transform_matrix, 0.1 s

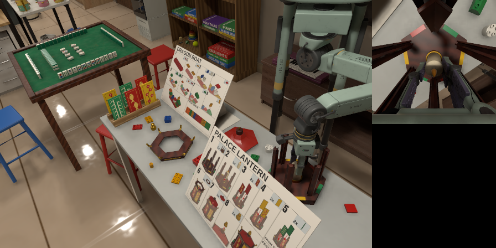R 700 1 97, 0 0 -100, -97 -24 0, 36. Base. Camera 1419 -41 891, -68 -35 -65, -37 92 -11
matrix: 0.235 -0.972 0.001 0.700 -0.972 -0.235 0.001 0.001 0.000 -0.001 -1.000 0.097; gripper: 0.036
base: 0.000 0.000 0.000

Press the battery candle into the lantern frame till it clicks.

matrix: 0.235 -0.972 -0.005 0.700 -0.972 -0.235 0.000 0.001 -0.001 0.004 -1.000 0.097; gripper: 0.001
